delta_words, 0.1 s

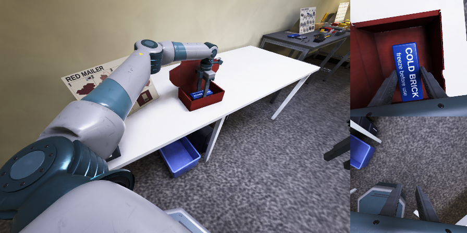R 499 371 177, 0 100 0, 80 0 -60, 36. L 170 483 692, 0 100 0, 43 0 -90, 57. Base. Head 36 45. Camera 539, 0 71 70, 100 0 0

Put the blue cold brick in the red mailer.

R right 0 L down 32 tipaway 0 close 8 B500500500
